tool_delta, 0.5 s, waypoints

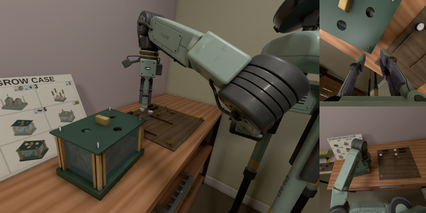R -36 171 512, -1 100 0, -7 0 100, 37. Base. Camera 395, 4 34 94, 99 -11 0

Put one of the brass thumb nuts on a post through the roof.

R380555630500499429500 B500500500
